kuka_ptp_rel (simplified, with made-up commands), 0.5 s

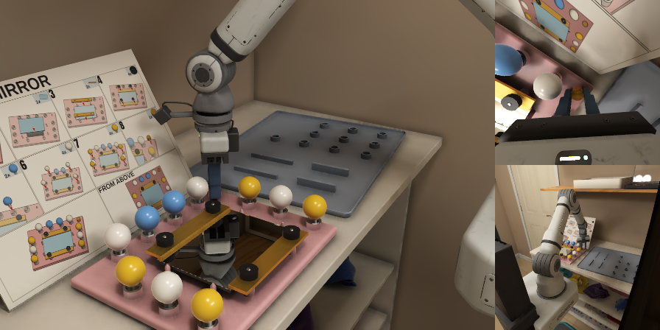R joints -17 45 96 0 40 -25, 608 167 34, 0 0 -100, 67 -75 0, 23. Torso joints 510. Base. Camera 59 841 475, 52 -74 -41, -82 -58 0

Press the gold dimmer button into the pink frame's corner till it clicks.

PTP_REL {A1 0.02, A2 -0.08, A3 0.04, A4 0.00, A5 0.13, A6 -0.04}
GRIP(38.0)
